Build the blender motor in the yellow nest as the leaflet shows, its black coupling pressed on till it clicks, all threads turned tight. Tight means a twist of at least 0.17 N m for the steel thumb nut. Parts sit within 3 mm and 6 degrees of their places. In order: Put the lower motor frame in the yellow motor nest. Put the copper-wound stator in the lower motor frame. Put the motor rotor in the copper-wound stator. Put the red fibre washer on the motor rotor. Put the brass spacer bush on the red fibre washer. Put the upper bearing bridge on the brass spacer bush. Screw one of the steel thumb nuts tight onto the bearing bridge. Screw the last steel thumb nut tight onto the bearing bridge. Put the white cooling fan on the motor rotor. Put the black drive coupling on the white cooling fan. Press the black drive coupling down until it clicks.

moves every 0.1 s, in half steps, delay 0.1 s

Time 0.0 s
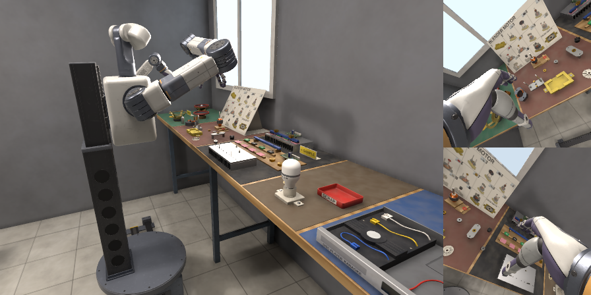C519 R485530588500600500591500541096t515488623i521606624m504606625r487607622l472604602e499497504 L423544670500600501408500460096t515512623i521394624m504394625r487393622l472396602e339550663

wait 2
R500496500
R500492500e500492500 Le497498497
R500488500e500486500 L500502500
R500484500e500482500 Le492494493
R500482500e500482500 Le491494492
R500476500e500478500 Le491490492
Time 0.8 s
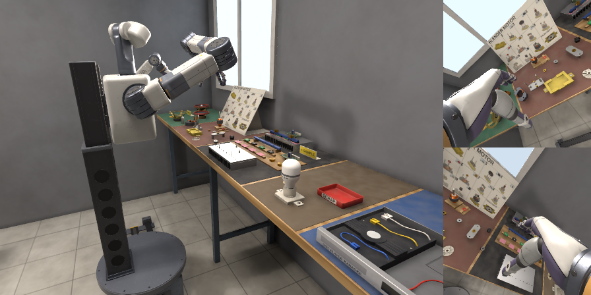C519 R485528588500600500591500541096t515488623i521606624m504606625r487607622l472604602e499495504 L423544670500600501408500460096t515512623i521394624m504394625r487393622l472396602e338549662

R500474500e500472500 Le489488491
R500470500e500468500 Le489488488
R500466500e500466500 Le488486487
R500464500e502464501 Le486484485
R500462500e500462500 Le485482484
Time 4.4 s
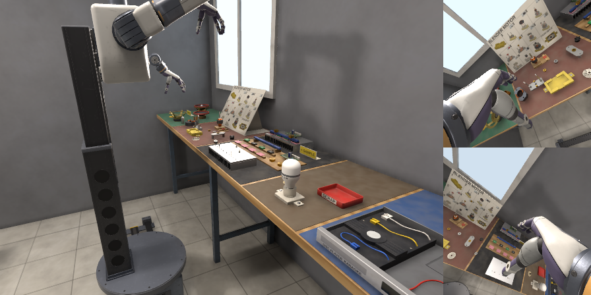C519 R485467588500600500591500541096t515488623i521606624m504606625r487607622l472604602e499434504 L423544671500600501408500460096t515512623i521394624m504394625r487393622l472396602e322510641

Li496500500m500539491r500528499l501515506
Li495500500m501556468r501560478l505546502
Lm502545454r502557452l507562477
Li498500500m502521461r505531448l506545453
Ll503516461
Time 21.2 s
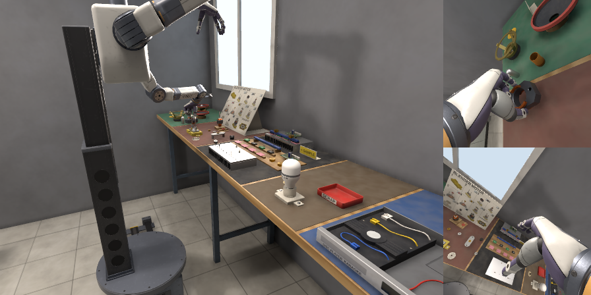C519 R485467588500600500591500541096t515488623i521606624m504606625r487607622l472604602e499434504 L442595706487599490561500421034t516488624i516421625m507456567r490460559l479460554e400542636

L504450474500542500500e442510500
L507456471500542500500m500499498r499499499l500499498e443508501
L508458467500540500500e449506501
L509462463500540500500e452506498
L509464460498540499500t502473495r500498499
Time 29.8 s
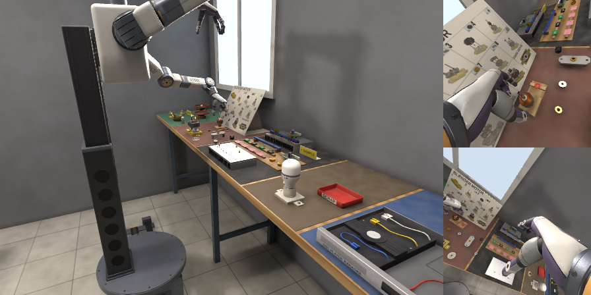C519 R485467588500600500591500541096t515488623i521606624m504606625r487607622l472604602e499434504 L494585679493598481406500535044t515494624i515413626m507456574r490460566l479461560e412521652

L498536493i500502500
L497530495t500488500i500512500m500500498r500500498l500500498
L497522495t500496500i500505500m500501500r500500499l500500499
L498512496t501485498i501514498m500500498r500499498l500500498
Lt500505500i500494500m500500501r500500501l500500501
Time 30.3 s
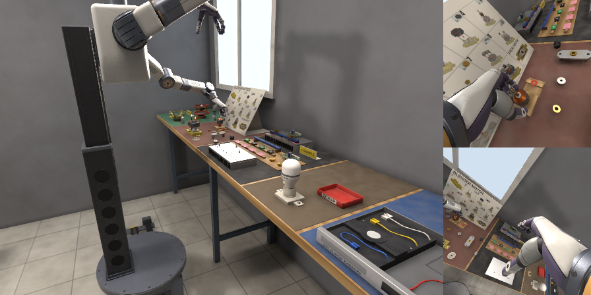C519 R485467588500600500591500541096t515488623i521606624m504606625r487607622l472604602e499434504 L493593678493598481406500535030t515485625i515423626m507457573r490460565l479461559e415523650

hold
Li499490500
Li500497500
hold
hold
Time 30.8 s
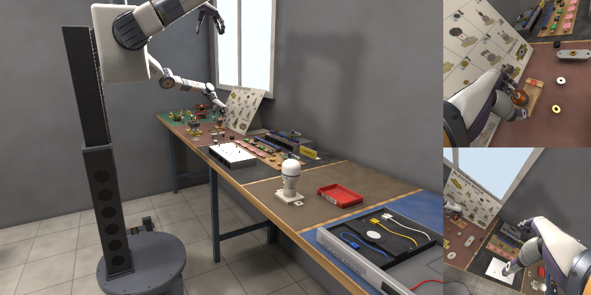C519 R485467588500600500591500541096t515488623i521606624m504606625r487607622l472604602e499434504 L493593678493598481406500535038t515490625i515416625m507456574r490460566l479461560e415523650

hold
hold
hold
hold
hold
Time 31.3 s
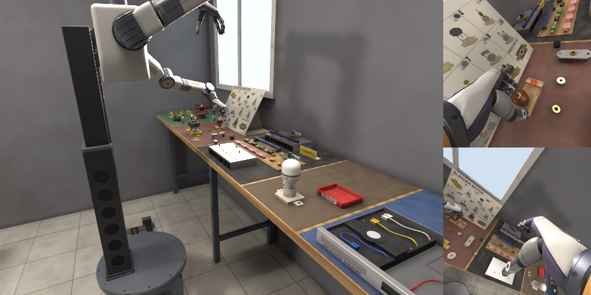C519 R485467588500600500591500541096t515488623i521606624m504606625r487607622l472604602e499434504 L493593678493598481406500535038t515490625i515416626m507456574r490460566l479461560e415523650

hold
hold
Lt500498500i500501500
Lt500488500i500512500
Lt500488500
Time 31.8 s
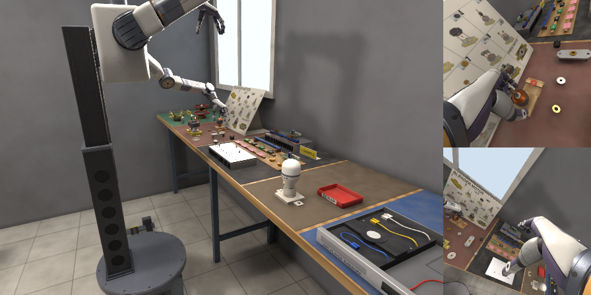C519 R485467588500600500591500541096t515488623i521606624m504606625r487607622l472604602e499434504 L493593678493598481406500535037t515489625i515417626m507456574r490460566l479461560e415523650

Lt500489500i500512500
Lt500499500i500502500
Lt500497499i500507499r500500499l500500499
Lt501489497i502514496m500500497r500500497l500500497
Lt502481495i503520494l501500497
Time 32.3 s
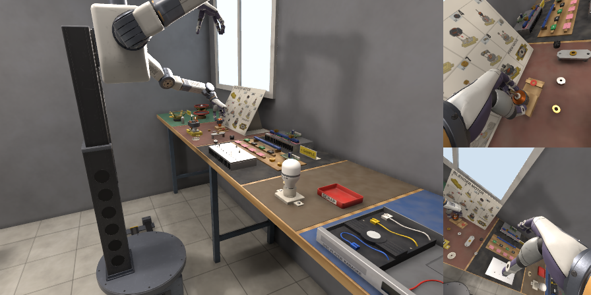C519 R485467588500600500591500541096t515488623i521606624m504606625r487607622l472604602e499434504 L493593678493598481406500535023t515480625i515428626m507456574r490460565l478461559e415523650

Li502518495m500500497r500500497
Lt502479495i502519495m500500497r500500497l501499498
Lm500500497l501500498
L500486500m500500497r500500497l500500498
L500466500m500500497l500500498
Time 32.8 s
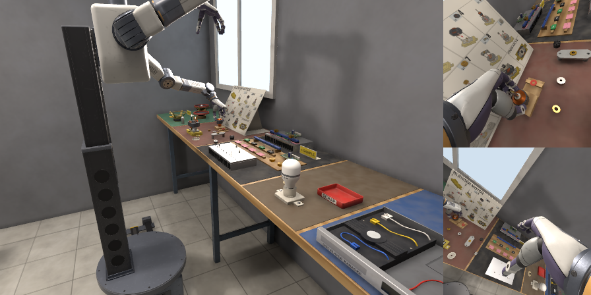C519 R485467588500600500591500541096t515488623i521606624m504606625r487607622l472604602e499434504 L493593678493598481406500535021t515479624i515430625m507456569r490460561l479460555e415523650

L487446494500504500500m500500497r500499497l500500498
L466440478498508499500
L439440463498514499500m500500497l500499498
L423444451497516500500m500499498r499499498
L414446446499518502500
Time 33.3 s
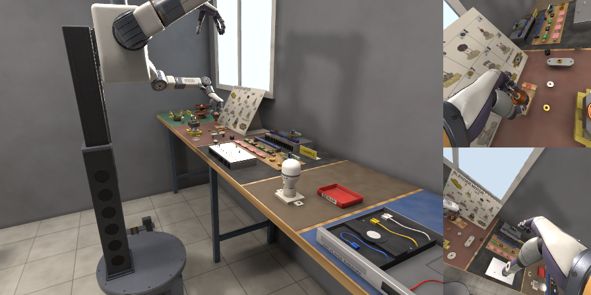C519 R485467588500600500591500541096t515488623i521606624m504606625r487607622l472604602e499434504 L485581673492598481409500541021t515479624i515429625m507456564r490459558l479460552e402526654

L411452444499518502500e392494520
L410456442498518499500m500499499r500498499l500499499
L408462441497518500500
L410470442497518500500
L413480445499516502500
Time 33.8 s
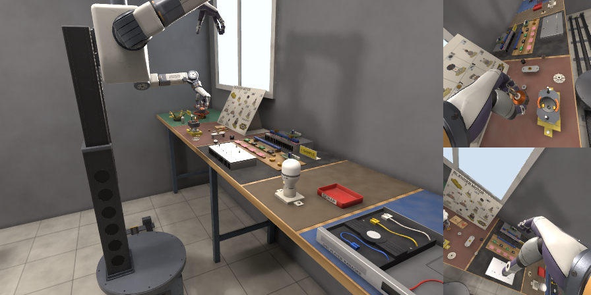C519 R485467588500600500591500541096t515488623i521606624m504606625r487607622l472604602e499434504 L463571659489598483416500554022t515479624i515429625m507454563r490457556l478458551e375525658

L433504458497512500500
L464532477497508500500
L490550494
L500554500
L500540500
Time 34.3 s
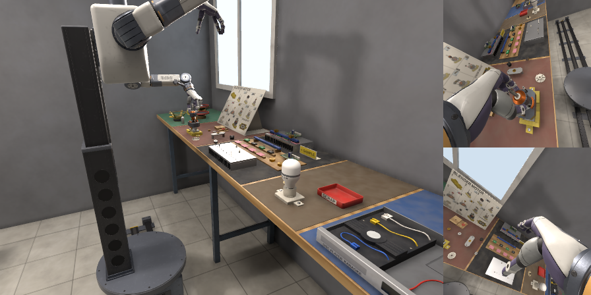C519 R485467588500600500591500541096t515488623i521606624m504606625r487607622l472604602e499434504 L452576652487598483420500560022t515479624i515429625m507454562r490457556l478458551e363523657

L500520500
hold
hold
hold
hold
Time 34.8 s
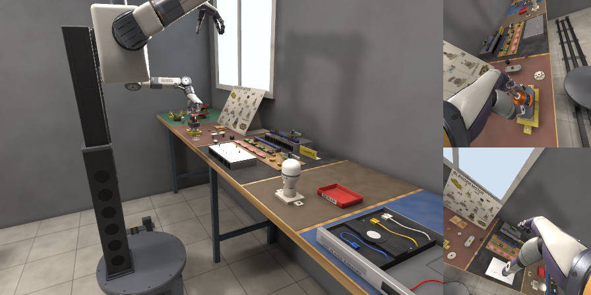C519 R485467588500600500591500541096t515488623i521606624m504606625r487607622l472604602e499434504 L452580652487598483420500560022t515479624i515429625m507454562r490457556l478458551e363525655

L501498498503500500500
L503498497506500500500
L503498497507500501500
L501500498
hold
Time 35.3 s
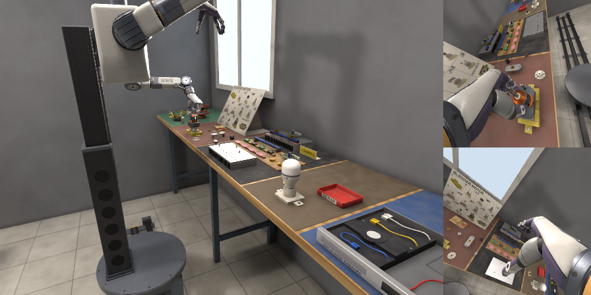C519 R485467588500600500591500541096t515488623i521606624m504606625r487607622l472604602e499434504 L452580652487598486420498560022t515479624i515429625m507454562r490457556l478458551e363525655

L500504500
L500508500
L500512500
L500510500
L500510500
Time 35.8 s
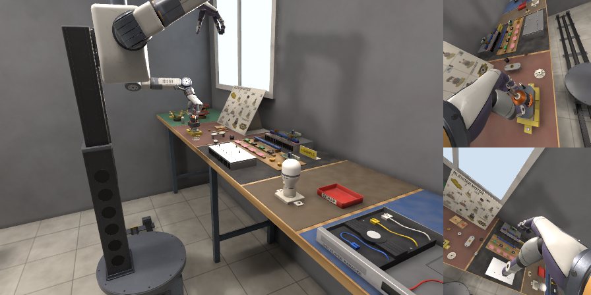C519 R485467588500600500591500541096t515488623i521606624m504606625r487607622l472604602e499434504 L452583652487598486420498560022t515479624i515429625m507454562r490457556l478458551e364526655

L501510498
L501512498
L500510500
L499510502
L498510499
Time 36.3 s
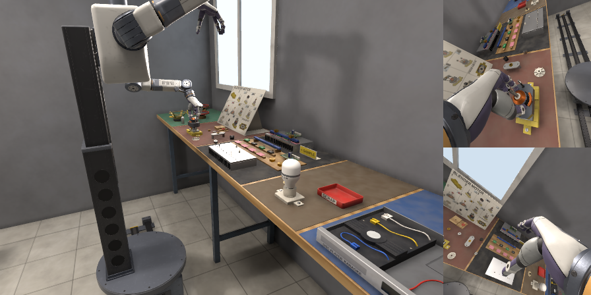C519 R485467588500600500591500541096t515488623i521606624m504606625r487607622l472604602e499434504 L453586652487598486420498560022t515479624i515429625m507454562r490457556l478458551e364527654

L498510499
L500506500
L500504500
L500498500
hold
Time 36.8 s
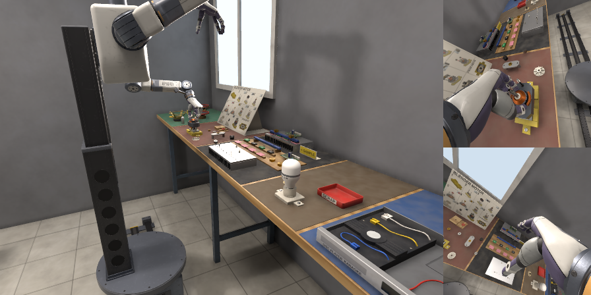C519 R485467587500600500591500541096t515488623i521606624m504606625r487607622l472604602e499434504 L453587652487598486420498560022t516479624i515430625m507454562r490457556l478458551e365528654

hold
hold
hold
hold
hold
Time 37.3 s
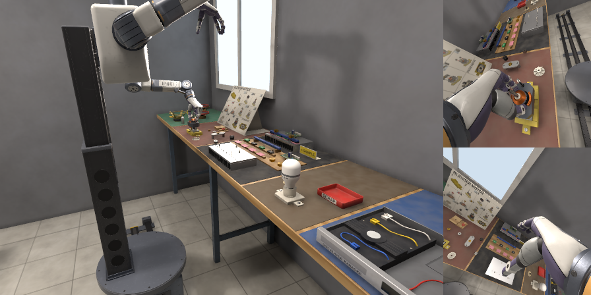C519 R485467588500600500591500541096t515488623i521606624m504606625r487607622l472604602e499434504 L452587652487598486420498560022t516479624i515430625m507454562r490457556l478458551e364528654

L500500500t500490498i501510498
Lt500499500i500500501
Lt500502500i500498500
Lt500504500i500496500
Lt500506500i500492500m500501503r500501502l500501501
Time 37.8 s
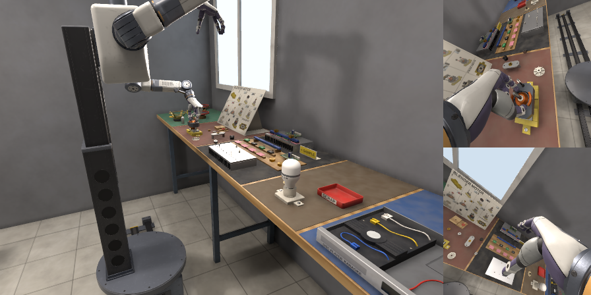C519 R485467588500600500591500541096t515488623i521606624m504606625r487607622l472604602e499434504 L452587652487598486420498560024t515481624i515428625m507454562r490457556l478458551e364528654

Lm500502507r500503503l501502505
Li500495500m500502507r500502506l500501504
Li500497500m500501507r500501504l501502504
Lm500500505l501501504
Lr500500502l501501504
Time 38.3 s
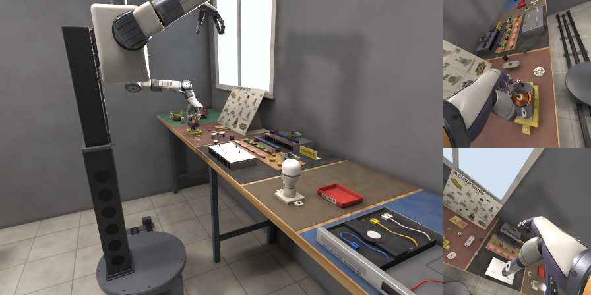C519 R485467588500600500591500541096t515488623i521606624m504606625r487607622l472604602e499434504 L452587652487598486420498560032t515486624i515421626m507457572r490460561l478461556e364528654

Lr500500502
Li499498499r500500502
L501492498m500500501r500500502
L501478498i500499500r500500502
L500472500i500501500r500500502
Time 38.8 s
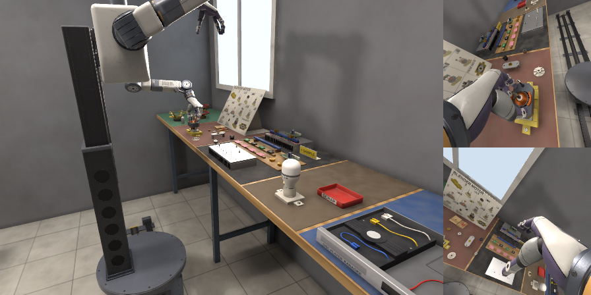C519 R485467588500600500591500541096t515488623i521606624m504606625r487607622l472604602e499434504 L453586652487598486420498560033t515486624i515419625m507457574r490460564l479461559e364528654

L499482502
Li500502500
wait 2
Li500499501
Lt500506501i500492501
Lt500515501i500483501
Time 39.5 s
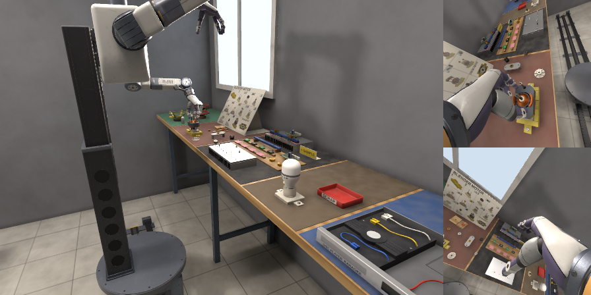C519 R485467588500600500591500541096t515488623i521606624m504606625r487607622l472604602e499434504 L452583652487598486420498560033t515486624i515420625m507457574r490460566l479461559e364526655

Lt500522499i501478498
Lt500519498i501483497
hold
hold
hold
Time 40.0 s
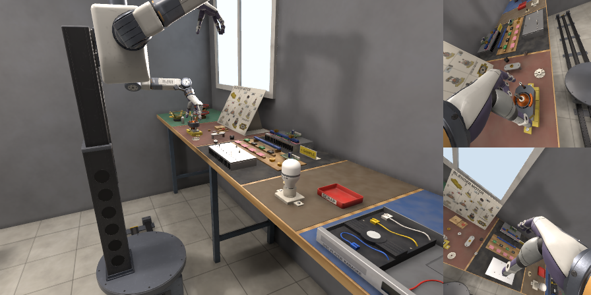C519 R485467588500600500591500541096t515488623i521606624m504606625r487607622l472604602e499434504 L452583652487598486420498560070t515511623i515395624m507457574r490460566l479461559e364526655

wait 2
L507478501501492498500t500492502i500508502
L519460503501484498500t500484501i500518498
L542462510501472498500t500485500i500517497
L562484514501464498500t500490496i500513489
L576506519504458498500t500492491i501512485
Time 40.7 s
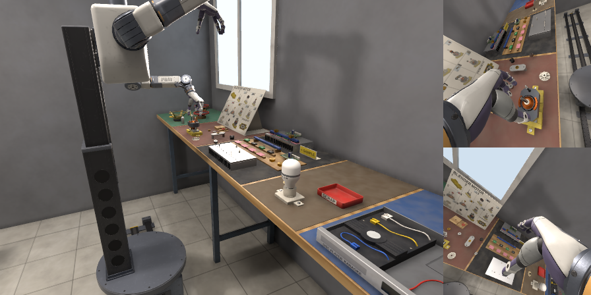C519 R485467588500600500591500541096t515488623i521606624m504606625r487607622l472604602e499434504 L456577653489598486415498552048t515498625i516412623m507457574r490460566l479461559e364525656

L579518519504456498500t501489484i501510488
L578524517504456498500t501490486i501509494
L573528516504456498500t501490491i500502498
L572532515504456498500t499498499i500502499
L572536515505458497500t500494499i501508498m500500498r500500498l500499499
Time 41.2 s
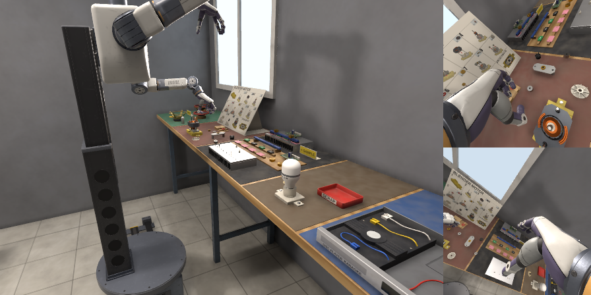C519 R485467588500600500591500541096t515488623i521606624m504606625r487607622l472604602e499434504 L475581657495599485402498519025t517482607i517427608m507457574r490460566l479461559e375531652

L572540515506456500500t500497499i500503500m499500500r500500501l500500501
L569542515506456500500t501496499i500500501r500500501l500500501
L568546514506456500500t500497499i500502500m500500499r499500500l501500500
L560550513506460500500t500499500i500499500m501500500r499500500l500499500
L543552508506468500500i500499500m500500501
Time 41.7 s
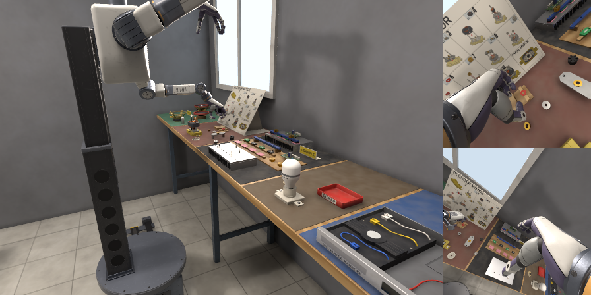C519 R485467588500600500591500541096t515488623i521606624m504606625r487607622l472604602e499434504 L492590661501599488402499482017t517476606i517431607m506457574r490460566l479461560e388538645

L524550505503478500500t500501500m500500501
L509536502503488500500r501500500
Ll501501500
hold
hold
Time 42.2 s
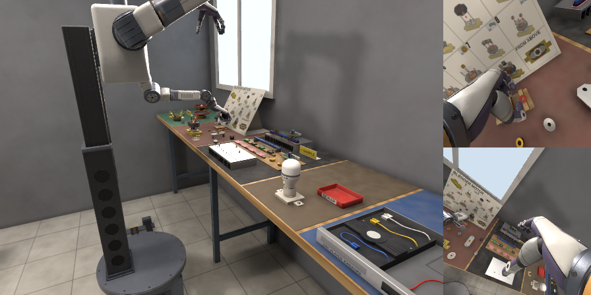C519 R485467588500600500591500541096t515488623i521606624m504606625r487607622l472604602e499434504 L499600662503599490406500466018t517476606i517430607m506457574r490460566l479461560e395542639

hold
hold
L500506500
L500510500
L500512500
L500512500
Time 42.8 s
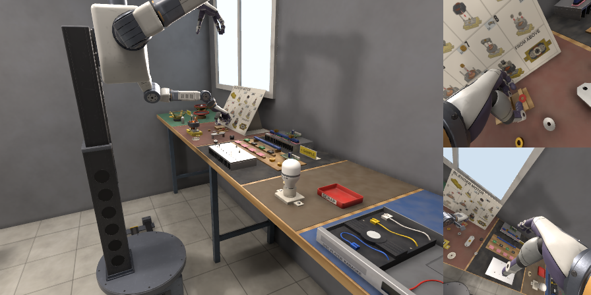C519 R485467588500600500591500541096t515488623i521606624m504606625r487607622l472604602e499434504 L498600662503599490406500466018t517476606i517430607m506457574r490460566l479461560e395542638

L500512500
L500514500
L500514500
L500512500
L500512500
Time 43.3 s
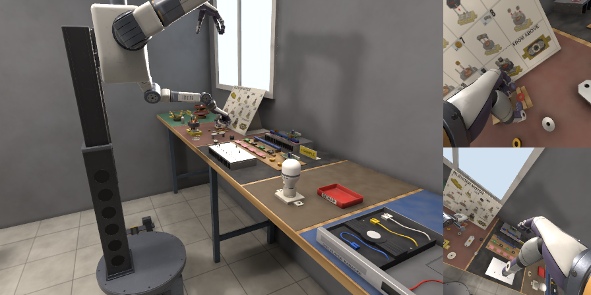C519 R485467588500600500591500541096t515488623i521606624m504606625r487607622l472604602e499434504 L498604662503599490406500466018t517476606i517430607m506457574r490460566l479461560e396543638

L500512500
L500514500
L501512498
L500512500
L500508500
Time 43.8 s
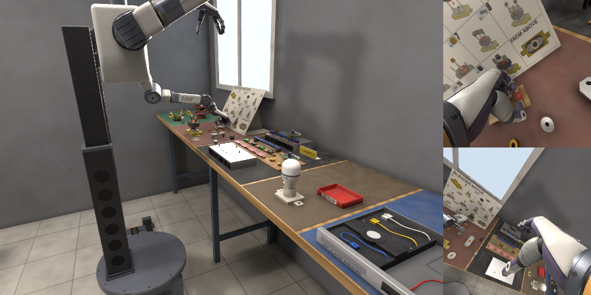C519 R485467588500600500591500541096t515488623i521606624m504606625r487607622l472604602e499434504 L498607662503599490406500466018t517476606i517430607m506457574r490460566l479461560e396543637

hold
L500500500
hold
hold
hold
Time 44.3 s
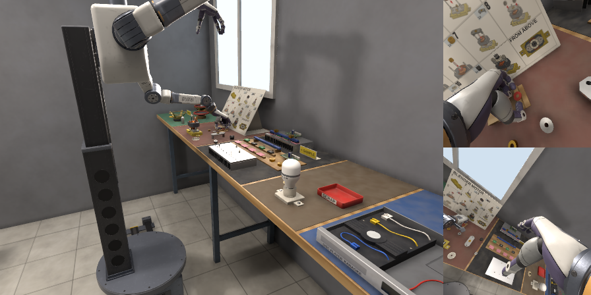C519 R485467588500600500591500541096t515488623i521606624m504606625r487607622l472604602e499434504 L499607662503599490406500466018t517477606i517430607m506457574r490460566l479461560e397543637

hold
Li499499501
Lt500495501i500504501
Lt501495500
Li501505500
Li501505500
Lt500499500i501505500
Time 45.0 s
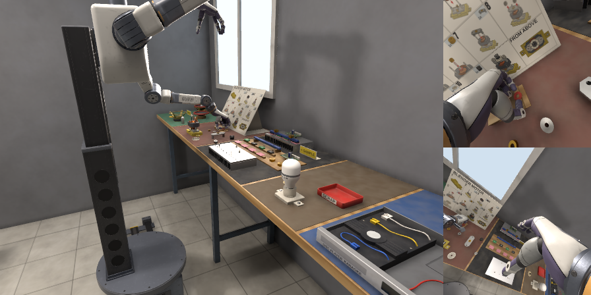C519 R485467588500600500591500541096t515488623i521606624m504606625r487607622l472604602e499434504 L499607662503599490406500466011t518472606i518434608m506457574r490460566l479461560e397543637

Lt500498500i500505500
Lt500497500i500505500
Lt500499500i500501500
Lt500499499i500502499m500500499r500500499l500500499
Lt500497498i501504498m500500497r500500497l500500497
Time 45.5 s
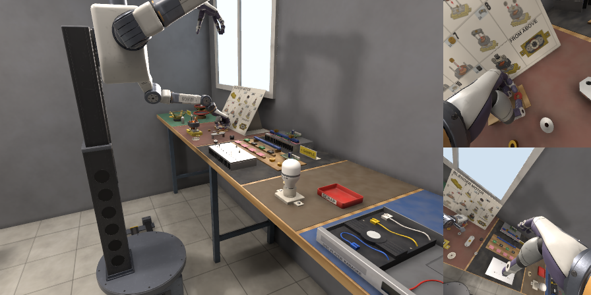C519 R485467587500600500591500541096t515488623i521606624m504606625r487607622l472604602e499434504 L499607662503599490406500466008t517471607i518439608m506457574r490460566l479461560e397543637

Lm500500497
L500504500t500496498i501505498m500500497r500500497l501500497
Lm500500497r500500497l501499497
L500502500m500500497
Lm500500497r499500497l500499498
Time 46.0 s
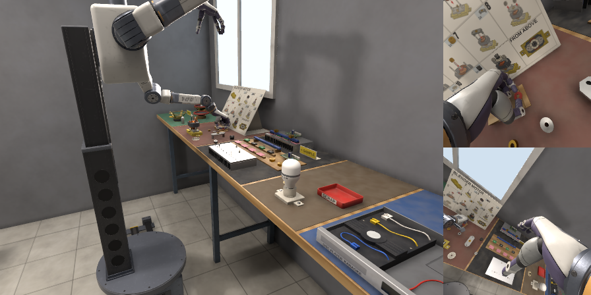C519 R485467587500600500591500541096t515488623i521606624m504606625r487607622l472604602e499434504 L499607662503599490406500466007t518470607i518438608m506457569r491460561l479461555e397543637

hold
Lm500500497r500499498l500499498
hold
hold
L500488500m500499499r499499499
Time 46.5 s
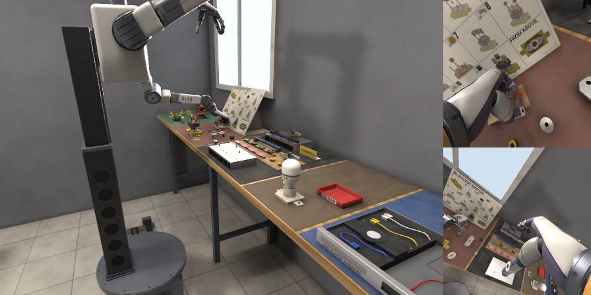C519 R485467587500600500591500541096t515488623i521606624m504606625r487607622l472604602e499434504 L498607662503599490406500466007t518470607i518438608m506457565r490459558l479459552e397543637

L497474500
L487458499500508500500
L471450493500518500500
L450442491498526499500
L432438486498532499500
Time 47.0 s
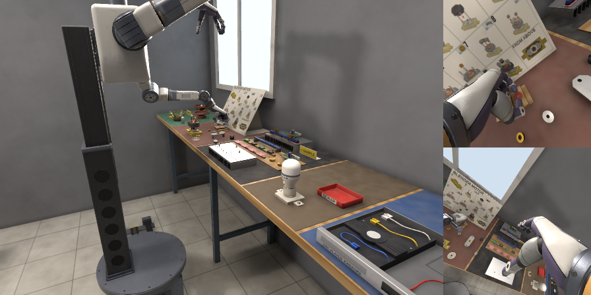C519 R485467588500600500591500541096t515488623i521606624m504606625r487607622l472604602e499434504 L495599661502600491404500473008t518470607i518438608m506456564r490458558l479459552e392542640

L418436484500538500500
L412434482500540500500
L408438481497540500500
L406440479497540500500
L406444479497540500500
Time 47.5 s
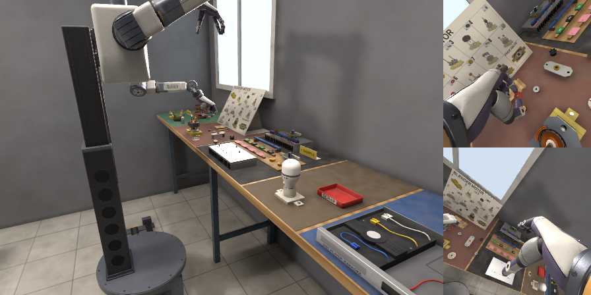C519 R485467588500600500591500541096t515488623i521606624m504606625r487607622l472604602e499434504 L474584657500600490400500504008t518470607i518438608m506456564r490458558l479459552e372533650

L408450481499538502500
L414462483499534502500
L425476485499530502500
L448500489497522500500
L473518495498512499500
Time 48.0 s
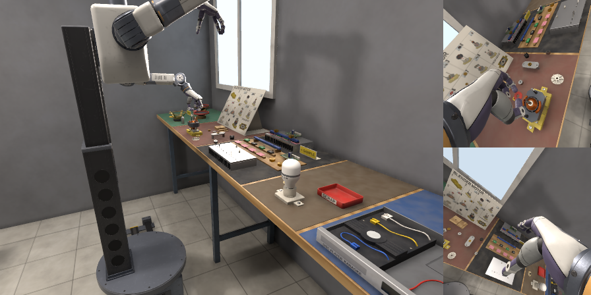C519 R485467588500600500591500541096t515488623i521606624m504606625r487607622l472604602e499434504 L454574653497600491405500532008t518470607i518438608m506456564r490458558l479459552e354519657

L490522499500506500500
hold
L500502500499500502500
hold
hold
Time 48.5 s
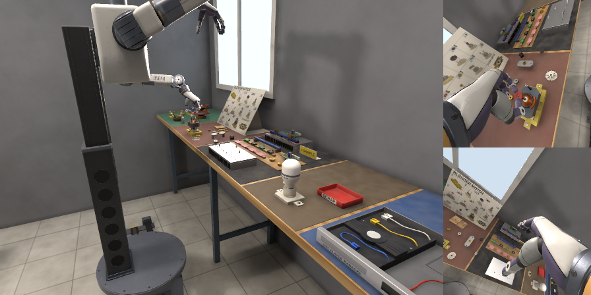C519 R485467588500600500591500541096t515488623i521606624m504606625r487607622l472604602e499434504 L452577652496599490407500536008t518470607i518438608m506456564r490458558l479459552e352518657

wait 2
L502502501501500498500
L502502501501500496500
hold
L500502500
L500508500
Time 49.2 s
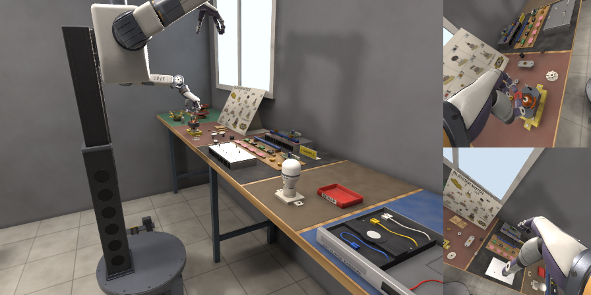C519 R485467588500600500591500541096t515488623i521606624m504606625r487607622l472604602e499434504 L452578653498600490406502535008t518470607i518438608m506456564r490458558l479459552e352518656

L500516500
L500528500
L498540499t499497498i501506497
L500540500t499497499
L501536498
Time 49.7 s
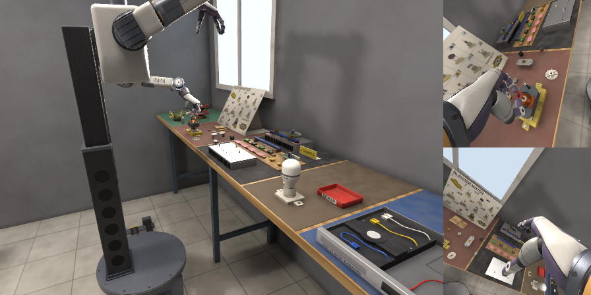C519 R485467588500600500591500541096t515488623i521606624m504606625r487607622l472604602e499434504 L452582653498600490406502535007t518469606i518439608m506456564r490458558l479459552e352521655

L501528498
L501520498t500498498i501504498m500500501
L500510500t500499499i501504499m500500502r500500501l500500501
Lr500500502l500500502
Lm500500502
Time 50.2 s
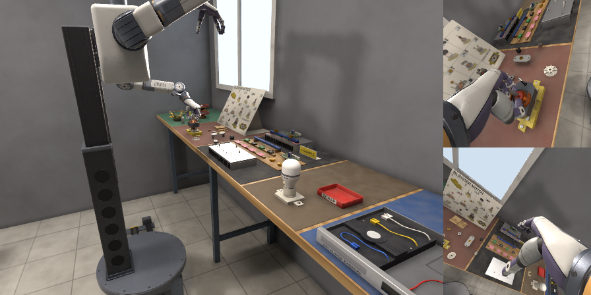C519 R485467588500600500591500541096t515488623i521606624m504606625r487607622l472604602e499434504 L452589652498600490406502535007t517469607i518439608m506456565r490458558l479459552e353524653

hold
hold
Li500502499
Lt500500499i500501500m500500499
Lt500502500i500498500
Lt500505500i500495500
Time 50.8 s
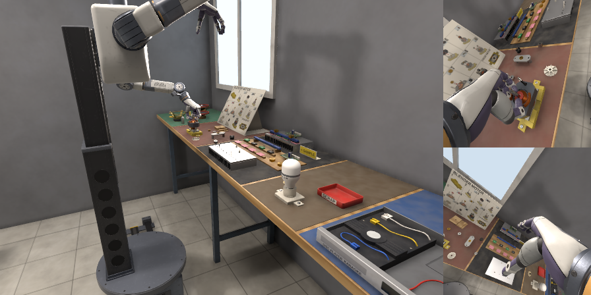C519 R485467588500600500591500541096t515488623i521606624m504606625r487607622l472604602e499434504 L452589652498600490406502535007t517469607i518439608m506456567r490458560l478459554e353524653

Lt499507500i499491499m500500502r500501501l500501501
Lt500504500m500501505r500500502l500500502
Lm500500505r500500503l500500502
Li499499500m500500505r500499503
Lr500500502l500500502
